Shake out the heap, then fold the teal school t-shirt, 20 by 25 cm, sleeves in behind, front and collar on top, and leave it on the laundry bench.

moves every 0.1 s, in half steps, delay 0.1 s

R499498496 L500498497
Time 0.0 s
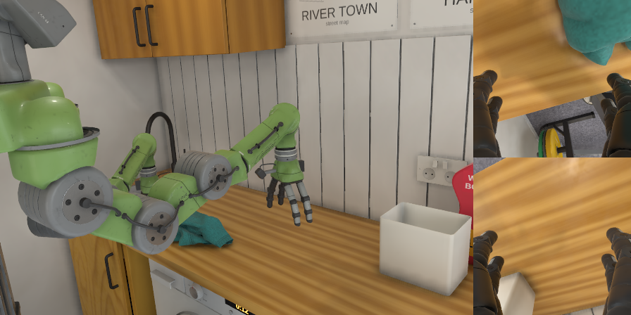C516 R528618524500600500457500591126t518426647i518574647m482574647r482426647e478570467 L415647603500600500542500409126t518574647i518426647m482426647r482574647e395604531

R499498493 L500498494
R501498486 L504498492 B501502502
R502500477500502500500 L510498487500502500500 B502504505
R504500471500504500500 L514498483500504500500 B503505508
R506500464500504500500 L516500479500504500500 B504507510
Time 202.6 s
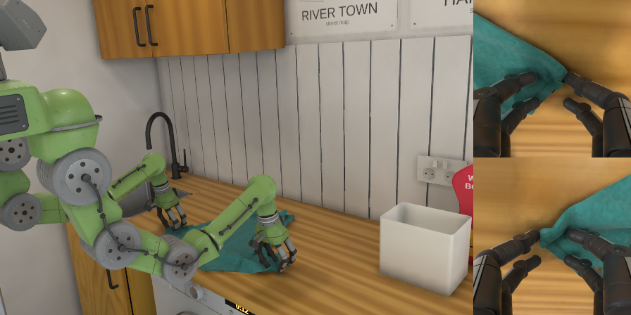C516 R519662532514598515424501565028t519481647i518525646m482521647r482479647e454623475 L430662612515598515430500572029t519520647i518475646m482479647r482521647e373612544

Rt500505500m500495500r500505500 L497506497t500495500i500505500m500505500r500495500
Rt500505500i500496500m500495500r500505500 Lt500495500i500505500m500505500r500495500
Rt500505500i500496501m500495500r500505500 Lt500495500i500505500m500505500r500495500
Rt500505500m500495500r500505500 Lt500495500i500504500m500505500r500495500
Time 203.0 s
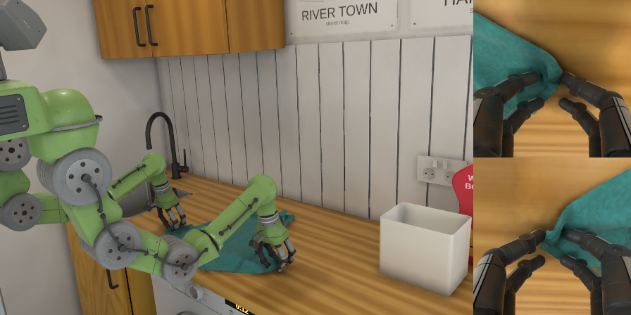C516 R519662532514598515424501565018t519487647i518522646m482516647r482484647e454623475 L431662612515598515430500572019t519514647i518479646m482484647r482516647e373612543

Rt500505500i500496501m500495500r500505500 Lt500495500i500504501m500505500r500495500
Rt500506500i500495500m500495500r500505500 Lt500495500i500504501m500505500r500495500
Rt500505500i500495500m500495500r500505500 Lt500495500i500504501m500505500r500495500
Rt500506500i500495500m500494500r500506500 Lt500495500i500505500m500505500r500495500
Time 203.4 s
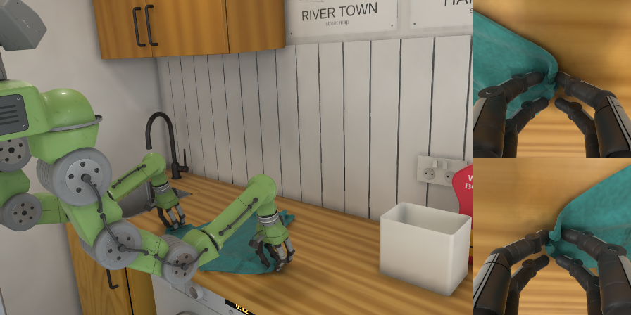C516 R519662532514598515424501565008t519494647i518518646m482510647r482490647e454623475 L431662612515598515430499572009t519508647i518483647m482490647r482510647e373612543

Rt500506500i500495500m500494500r500506500 Lt500494500i500505500m500505500r500494500
Rm500494500r500506500 Lt500494500i500505500m500505500r500494500
Ri500495500m500494499r500506499 Lt500495500m500506500r500494500
Rm500493499r500507499 Li500501500m500507499r500494499
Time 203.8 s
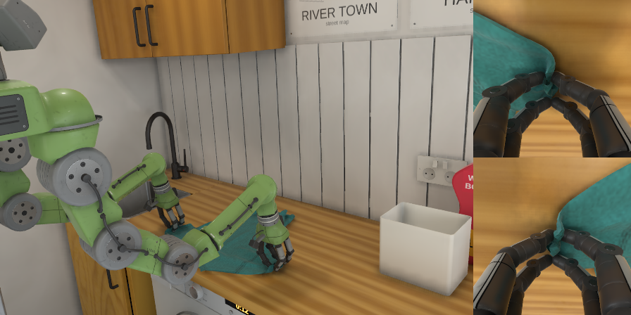C516 R519662532514598515424501565002t519498648i518516647m482507648r482494648e454623475 L430662612515598515431499572003t519504648i518485647m482493648r482506648e373612543

Ri500494500 Lt500493497i500508498m500509496r500491496
Rt500511494i500487494m500484492r500516492 Lt500483491i500522490m500522487r500477487
Rt500520488i500474486m500471482r500529482 Lt500476485i500534482m500533478r500466477
Rt500527483i500464479m500462473r500538473 Lt500473483i500537479m500536475r500463474
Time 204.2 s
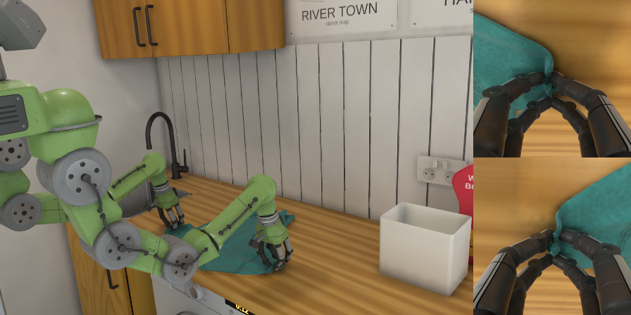C516 R519662532514598515424501565000t519499647i518514646m482505648r482495648e454623475 L430662612514598515431499572001t518502647i518485646m482495647r482505647e373612543

Ri500464480 Lt500474483
hold
Ri500465480
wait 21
R497504497 L499498498
R497502497 L499490496499498498500
R499498498 L500476494497496497500
R497494497 L500466494496496495500t500479488i500529486m500528483r500471482
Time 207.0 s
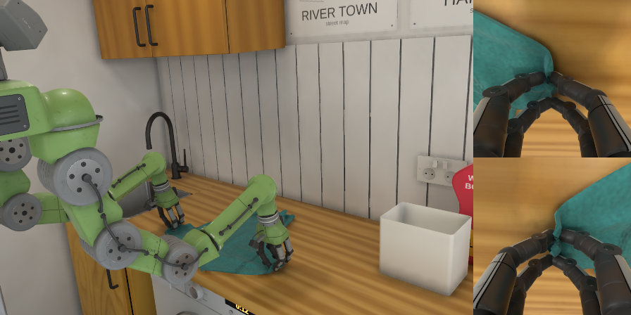C516 R519662532514598515424501565000t519499647i518514646m482505648r482495648e454623475 L430660611515598514430500571001t518502647i518485646m482495647r482504647e372611543

R497494497 L503462495496496495500t500486492i500520492m500520490r500480489
Rt500520488i500472486m500471481r500530481 L505464493t500486493i500519493m500519491r500481490
R499496498t500514493i500481493m500479489r500521489 L508464491497498497500
Rt500513493i500482493m500480489r500520489 L509464489497498497500t500486493m500519490
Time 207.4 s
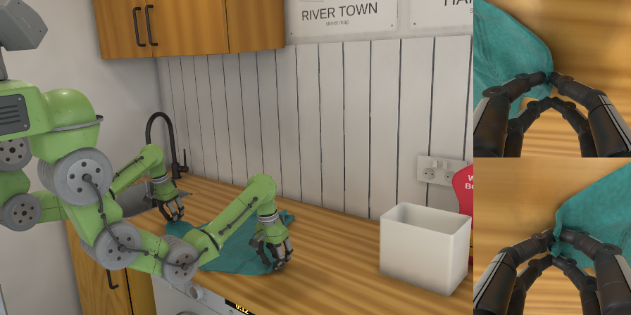C516 R519661532514598515424501565000t519499647i518515646m482505648r482495648e454623474 L432652610517598513428504569001t518502647i518485647m482494648r482505647e373608544

R499498498503500500500 L511466488496498498500
L514468486
R499500498501498502500 L516470484499498498500
R499498498501498502500 L516470484499498498500
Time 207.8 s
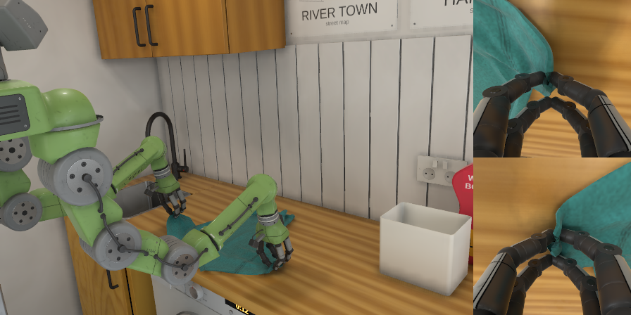C516 R519661532513598516423500564000t519499647i518515646m482505648r482495648e454623474 L435646608518598511427506568001t518502647i518485647m482494648r482505647e374605544

R499498498501500502500 L518472485
R499498498501500502500 L520472483499500498500
R499498498503500503500 L520476480499498498500
L520476480499498498500
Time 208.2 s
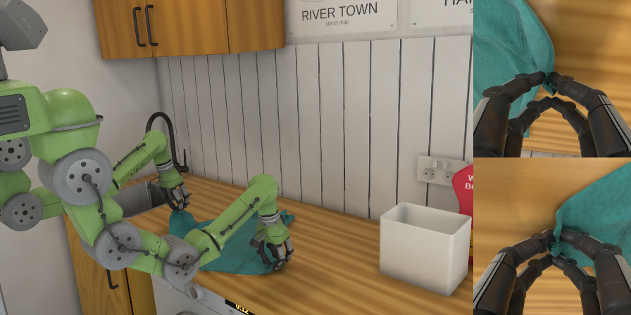C516 R519661532512598517423498564000t519499647i518515646m482505648r482495648e455623474 L439640604519598511427507568001t518502647i518485647m482494648r482505647e376602544

L522478479e516492500
R499500498501500502500 L522478479500498500500e517492499
L523480478e517490499
R499498498503500500500 L522482479501498502500e519488497
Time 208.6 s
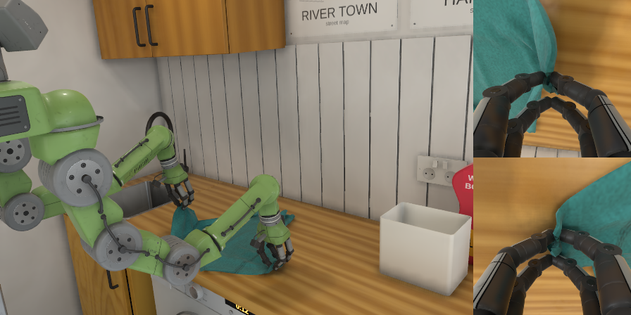C516 R519661532511598518423497564000t519499647i518515646m482505648r482495648e455623474 L444636600519598511426507567001t518502647i518485647m482494648r482505647e379600543

R499498498503500500500 L523482478501498502500e519488497
R497498497501500502500 L523482478501498502500
R499498498501500502500 L525484477501498502500
R499498498501500502500 L525486477503498503500
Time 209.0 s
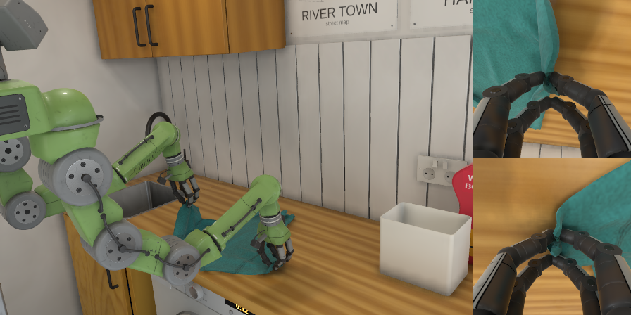C516 R519661532510598519423495564000t519499647i518515646m482505648r482495648e455623473 L450633596517598512425505566001t518502647i518485647m482494648r482505647e383597542

R499498498501498502500 L526488475
R499498498501498502500 L526490475503498503500
R499498498503500503500 L526492478
L526494475503498503500
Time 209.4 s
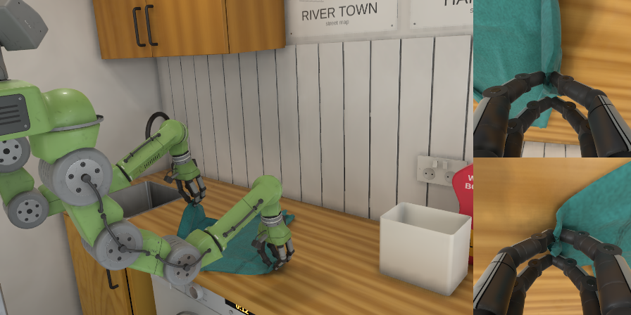C516 R519661532508598520423493563000t519499647i518515646m482505648r482495648e456622473 L456631591515598514424502565001t518502647i518485647m482494648r482505647e387595540

L526498475
R499500498501500502500 L526502475504498502500
L525506477
R499498498504500502500 L525510477504500502500
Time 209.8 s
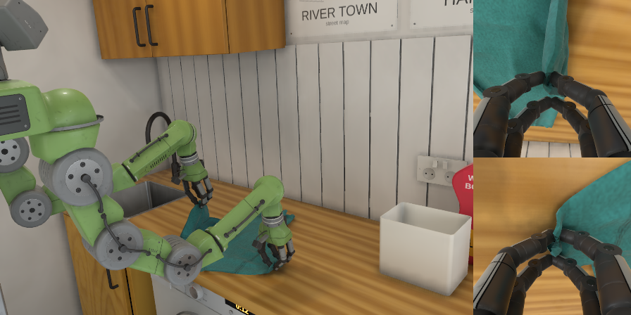C516 R520661532507597521423492564000t519499647i518515646m482505648r482495648e456622473 L462632587513598516423500564001t518502648i518485647m482494648r482505647e390594538

L525512477503500503500
R497498497501500502500 L523512478
R499498498501500502500 L523516478503498503500
L522518479
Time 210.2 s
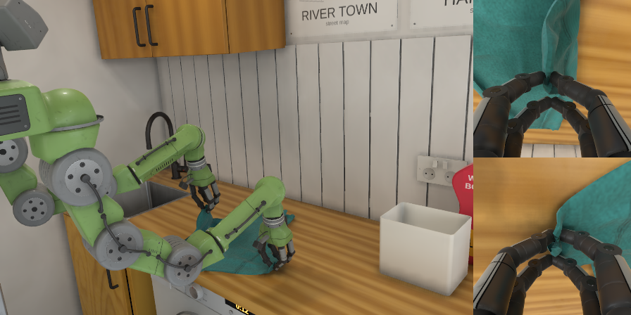C516 R520661531506597523423490563000t519499647i518515646m482505648r482495648e456622473 L467635582510598518423497563001t518502648i518485647m482494648r482505647e394594537

R497498500501500502500 L522520479504500502500
R496498498501498502500 L520518480
R499498498501498502500 L520520480504498502500
R499498498501500502500 L519522482
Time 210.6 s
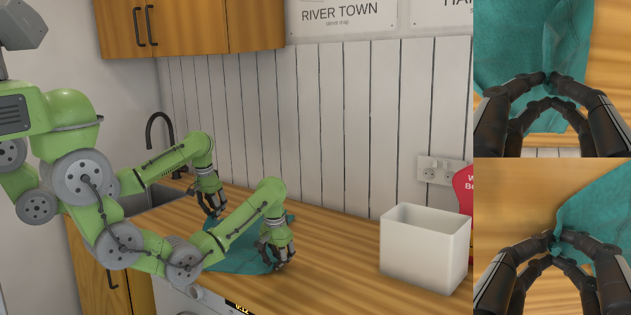C516 R520661531504597524423488563000t519499647i518515646m482505648r482495648e457622472 L472639578508598521422494562001t518502648i518485647m482494648r482505647e398595535

R497498500501500502500 L519524482501498502500
R497500500503500503500 L516524484503500503500
L516526484
L513528484503498500500
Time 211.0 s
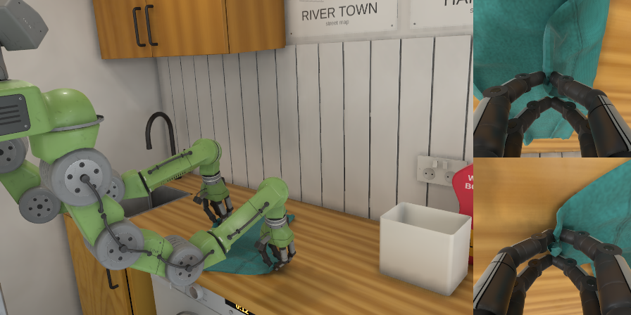C516 R520662531503597525423486563000t519499647i518515646m482505648r482495648e457622472 L477645575506597522422491562001t518502648i518485647m482494648r482505647e401595533

R496496498503500500500 L511530485503498500500
L509530489503498500500
R497498500501500502500 L509530489
L508532491501500502500
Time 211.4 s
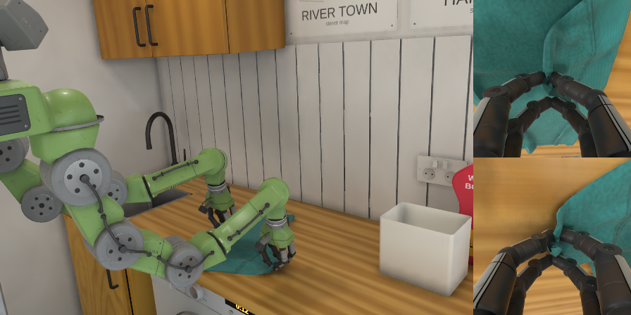C516 R520661531502596526423485562000t519499647i518515646m482505648r482495648e457622472 L479651573505597523421489561001t518502648i518485647m482494648r482505647e403597532

L505526493
L503518495503500500500
hold
hold
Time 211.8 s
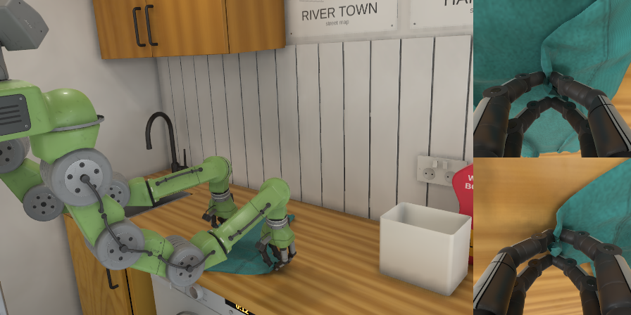C516 R520661532502596526423484562000t519499647i518515646m482505648r482495648e458622472 L481656572504597525421488560001t518502648i518485647m482494648r482505647e405598531

L496498498
hold
hold
R499498498
L496498501
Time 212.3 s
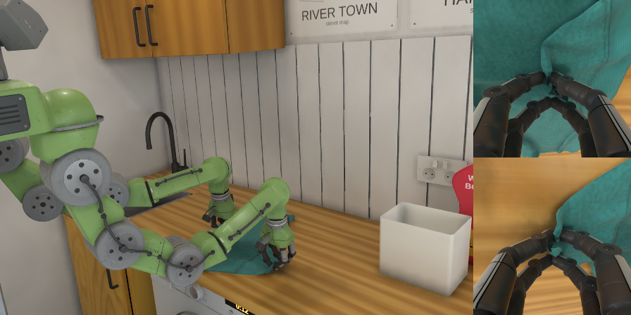C516 R520661531502596526423484562000t519499647i518515646m482505648r482495648e458622472 L481656572504597525421488560001t518502648i518485647m482494648r482505647e404598531

hold
hold
hold
L495500497
L495502494500498500500
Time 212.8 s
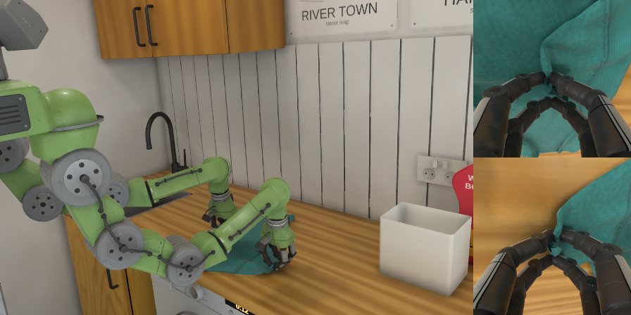C516 R520661531502596526423484562000t519499647i518515646m482505648r482495648e458622472 L481656572504597525421488560001t518502648i518485647m482494648r482505647e404598531

L497504490501498502500
L495504488
L494504487501500502500
L494504487501500502500
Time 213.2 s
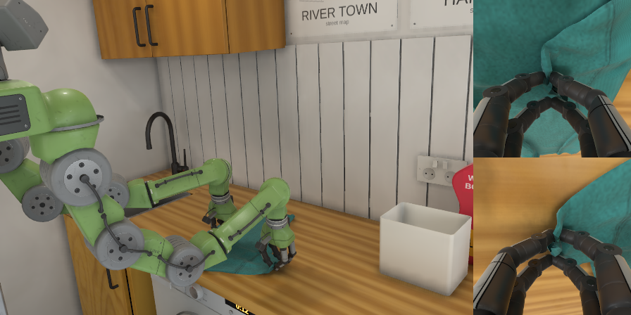C516 R520661531502596526423484562000t519499647i518515646m482505648r482495648e458622472 L480657570503597525421487560001t518502648i518485647m482494648r482505647e404599530

L497504487501500502500
L496504485501500502500
L495502488501500502500
L496502493
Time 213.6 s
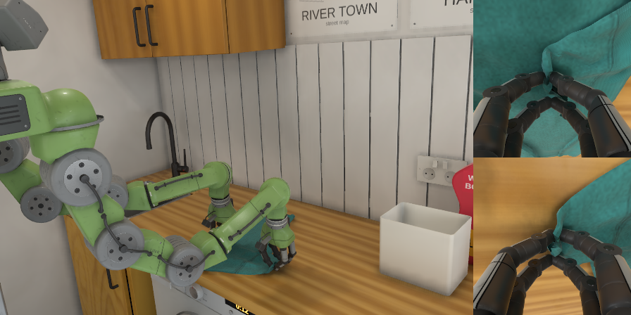C516 R520661531502596526423484562000t519499647i518515646m482505648r482495648e458622472 L480658567502596526421485560001t518502648i518485647m482494648r482505647e404599528

hold
hold
hold
L494498500
hold
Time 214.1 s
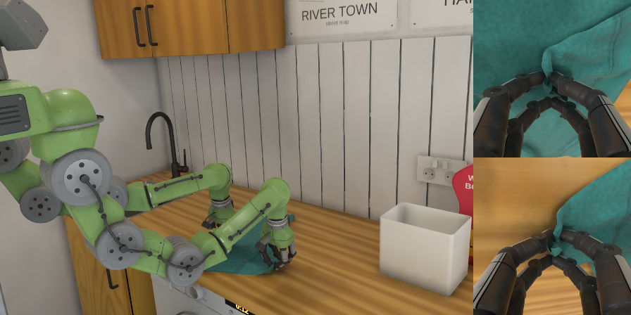C516 R520661531502596526423484562000t519499647i518515646m482505648r482495648e458622472 L480658566502596527421485560001t518502648i518485647m482494648r482505647e404599528

Lt500492495i500514495m500513493r500488493
Lt500506498i500504498m500499497r500502497
Lt500516499i500496500m500488499r500513499
Lt500517499i500493500m500486500r500514500
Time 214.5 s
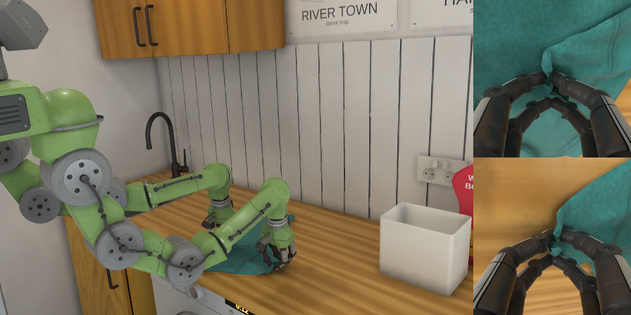C516 R520661531502596526423484562000t519499647i518515646m482505648r482495648e458622472 L480658566502596527421485560006t518509646i518487646m482492646r482508646e404599528

Lt500514500i500492501r500512501
L497498500t500505500i500496500
Li500499500
Lt500498500
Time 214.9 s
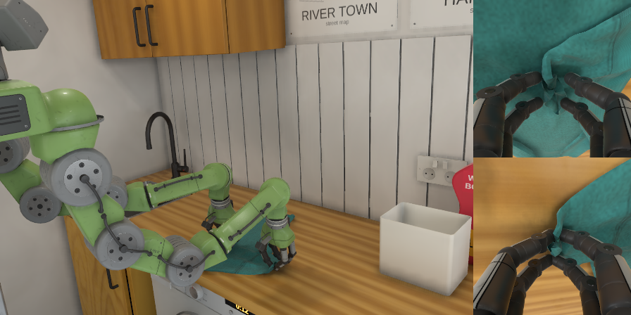C516 R520661531502596526423484562000t519499647i518515646m482505648r482495648e458622472 L480658566502596527421485560024t518520646i518480646m482480647r482520647e404599528

Lt500499500
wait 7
L500490497t500503500i500497500m500497500r500503500
L503478495
L503462495500502500500r500503500
L500452494500504500500
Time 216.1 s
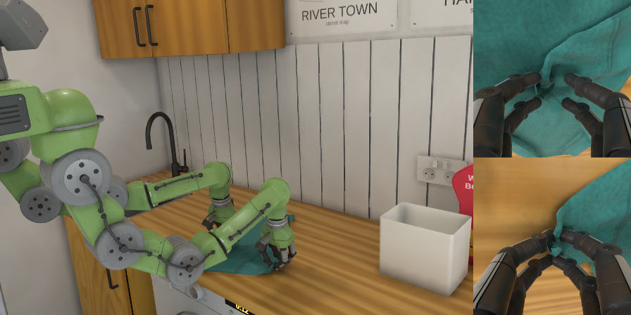C516 R520661531502596526423484562000t519499647i518515646m482505648r482495648e458622472 L480656566502596527421485560029t518523646i518478646m482478647r482522647e405597528

L497448497497510500500
L492448499497514500500
L483452504494524500500e487496506
L472460508493530501500e479504510
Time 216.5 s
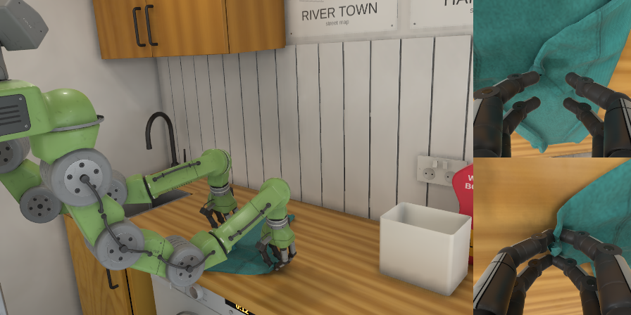C516 R520661531502596526423484562000t519499647i518515646m482505648r482495648e458622472 L480645565504597525426486566030t518523646i518477647m482477647r482523647e403595528

L463468513493534501500e473510512
L457476518494536502500
L453482522494534502500
L453484522496534501500
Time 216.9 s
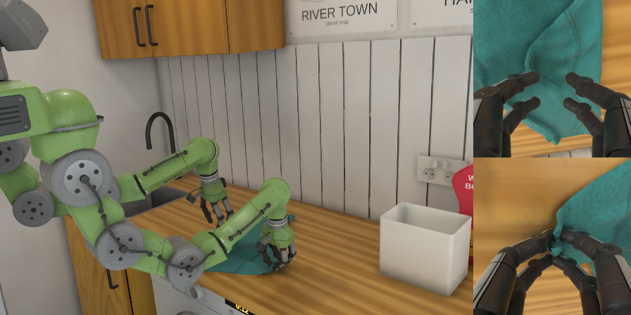C516 R520661531502596526423484562000t519499647i518515646m482505648r482495648e458622472 L473639568509598519445489583030t518523646i518477647m482477647r482523647e396597530

L451486520496534501500
L450488521496534501500
L451490523497532500500
L451494523497534500500
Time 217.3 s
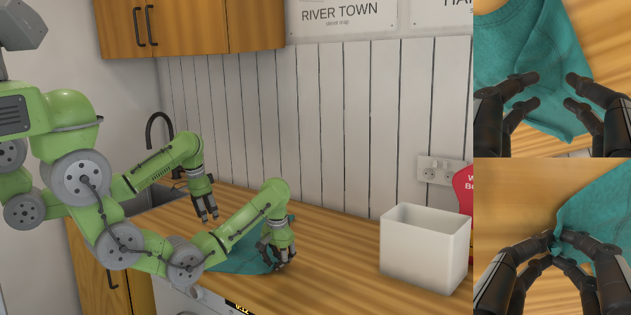C516 R520661531502596526423484562000t519499647i518515646m482505648r482495648e458622472 L463636572513598513467492594030t518523646i518477647m482477647r482523647e388600532

L451496523498536501500
L453496524498536501500
L454498523500536500500
L454500523500536500500
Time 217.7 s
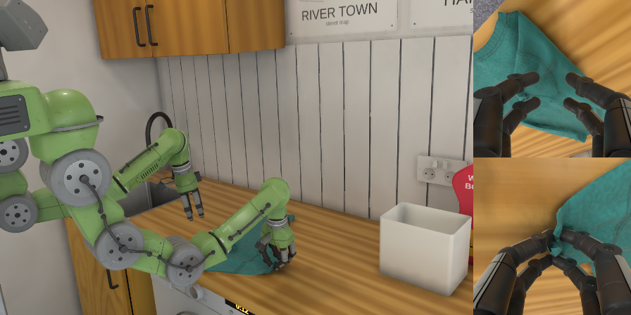C516 R520661531502596526423484562000t519499647i518515646m482505648r482495648e458622472 L454636577517598508492493599030t518523646i518477647m482477647r482523647e381602534

L453500524500536500500
L453498524502536499500
L453498524502536499500
L454500523502536499500
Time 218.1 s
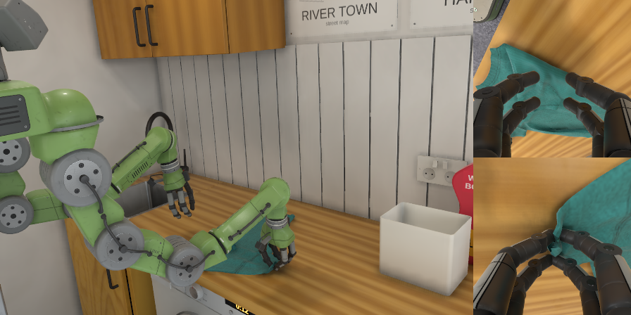C516 R520661531502596526423484562000t519499647i518515646m482505648r482495648e458622472 L445636582519598504519492598030t518523646i518477647m482477647r482523647e376605535

L453500524502536499500
L454500526503536497500
L454500526503536497500
L455500525504536499500
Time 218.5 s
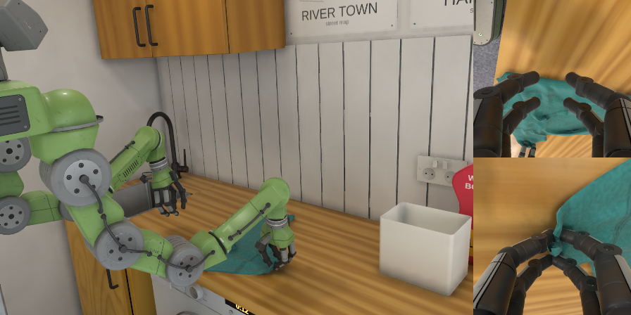C516 R520661531502596526423484562000t519499647i518515646m482505648r482495648e458622472 L435636587522598501544490589030t518523646i518477647m482477647r482523647e371606537

L463498521503528500500
L473498515503520500500
R499498498501500502500 L485498507502512499500
L494500500500504500500
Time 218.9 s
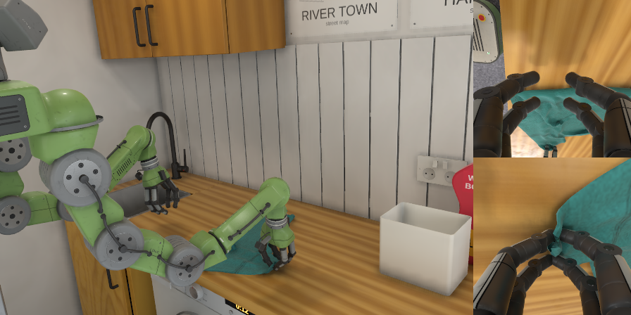C516 R520661531502596526423484562000t519499647i518515646m482505648r482495648e458622472 L429636591522597498560488579030t518523646i518477647m482477647r482523647e369607538

hold
L499498498
hold
R497490500499500498500
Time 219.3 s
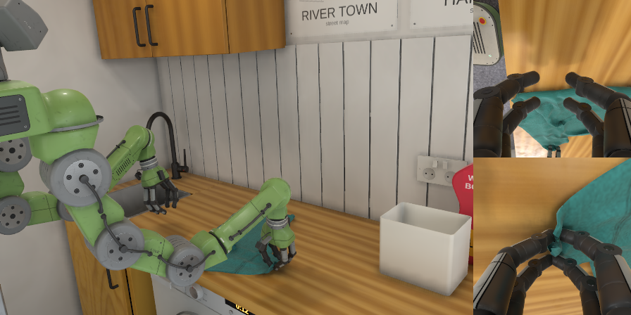C516 R520661531501596527424484562000t519499647i518515646m482505648r482495648e458622472 L429636591522598498560488579030t518523646i518477647m482477647r482523647e369606538

R497482500
R496472501497500497500
R496466501496500495500
R493460504
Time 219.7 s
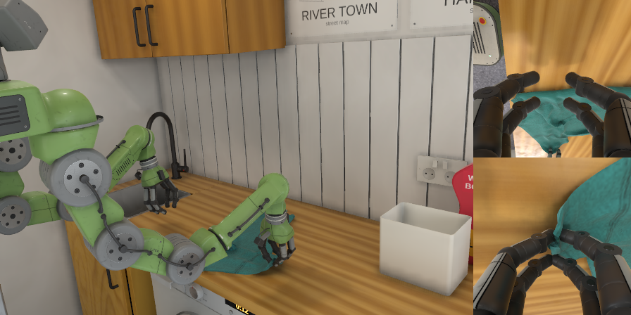C516 R519656532503597525423486563000t519499647i518515646m482505648r482495648e458621473 L429636591522598498560488579030t518523646i518477647m482477647r482523647e369606538

R491460505497500497500
R488462508
R485464510499500498500
R482468513499498498500
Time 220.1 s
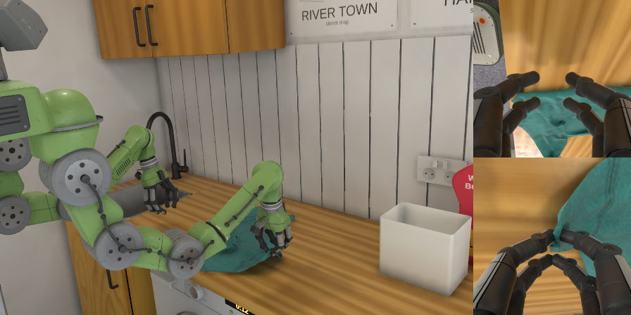C516 R517649533505597524423488563000t519499647i518515646m482505648r482495648e458619475 L429636591522598498560488579030t518523646i518477647m482477647r482523647e369606538

R480468514
R479470515
R477472517499500498500
R474476516497498497500
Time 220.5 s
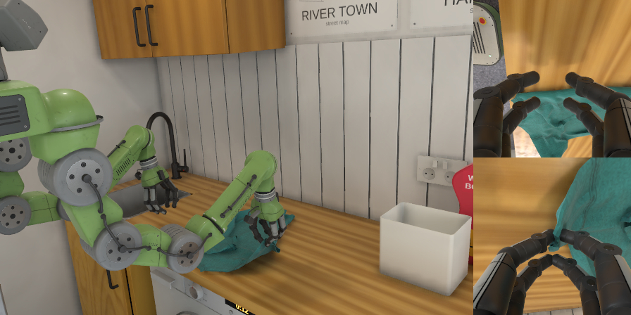C516 R513643537506597523423490562000t519499647i518515646m482505648r482495648e457616477 L429636591522598498560488579030t518523646i518477647m482477647r482523647e369606538

R474476516
R474476519497500500500
R474478519496500498500
R471482519497498497500
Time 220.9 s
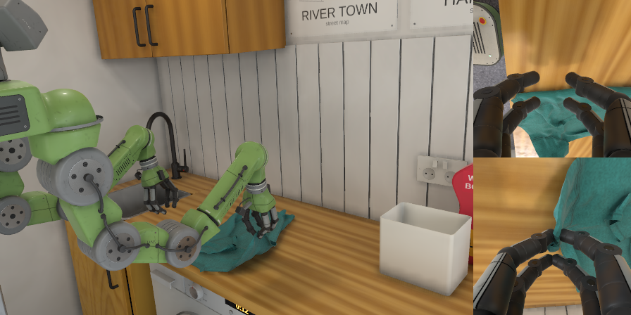C516 R508638541507597521422492562000t519499647i518515646m482505648r482495648e455614480 L428636591522598498560488579030t518523646i518477647m482477647r482523647e369606538

R470482520497498497500
R470484520496500495500
R470484520496500495500
R470488520496500495500
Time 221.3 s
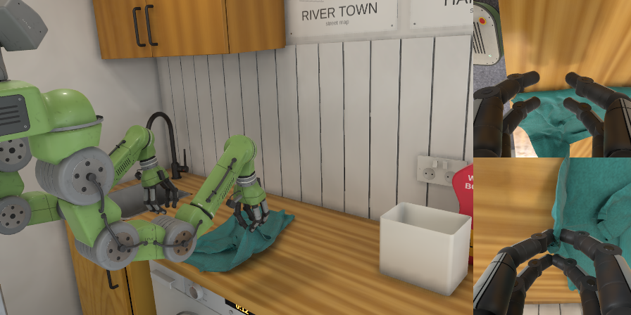C516 R502635545510598519422496562000t519499647i518515646m482505648r482495648e452613483 L428636591522598498560488579030t518523646i518477647m482477647r482523647e369606538

R468488521
R468490521497500497500
R470490520496500495500
R468492521496500495500
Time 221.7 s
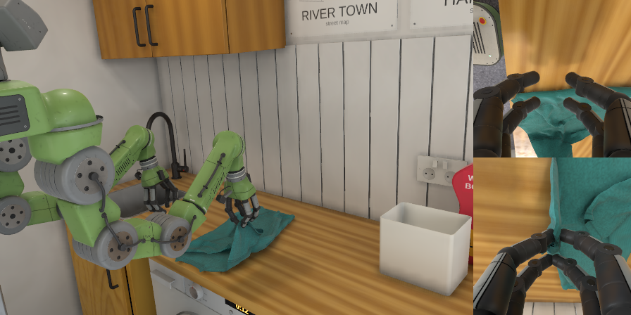C516 R496633550513598516421500562000t519499647i518515646m482505648r482495648e449611486 L428636591522598498560488579030t518523646i518477647m482477647r482523647e369606538

R468496521495500497500e482486513 Le501502502
R468502521e485492513
R468506521497500497500e485500513
R470512520497500497500e485508513
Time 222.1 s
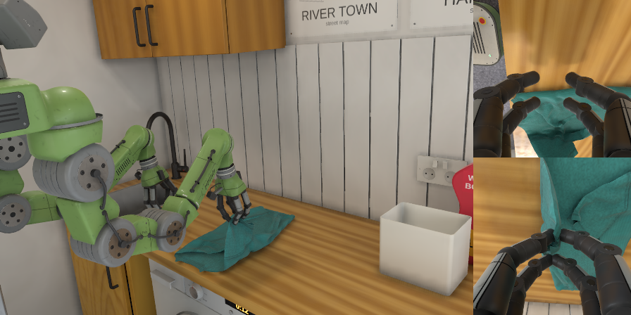C516 R490634555515598514422504562000t519499647i518515646m482505648r482495648e445610488 L428636591522598498560488579030t518523646i518477647m482477647r482523647e369607538

R471512519496500495500e483504511
R473516518
R473518518497500497500
R473520518499500496500
